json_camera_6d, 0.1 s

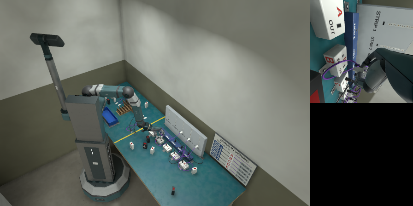R 68 318 2007, 52 85 -11, 80 -43 42, 4, tips 17 33 107, 18 58 110, 6 46 62. Base. Camera 1617, 1 -76 -65
{"arm": {"position": [0.068, 0.318, 2.007], "rotation": [-0.306, 0.306, 0.902, 0.798, -0.435, 0.418], "gripper": 0.004, "thumb": [0.017, 0.033, 0.107], "index": [0.018, 0.058, 0.110], "middle": [0.006, 0.046, 0.062]}, "base": [0.000, 0.000, 0.000]}

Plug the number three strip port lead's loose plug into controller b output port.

{"arm": {"position": [0.068, 0.327, 2.016], "rotation": [-0.307, 0.305, 0.901, 0.796, -0.437, 0.419], "gripper": 0.000, "thumb": [0.019, 0.050, 0.098], "index": [0.022, 0.041, 0.099], "middle": [0.006, 0.047, 0.061]}, "base": [0.000, 0.000, 0.000]}
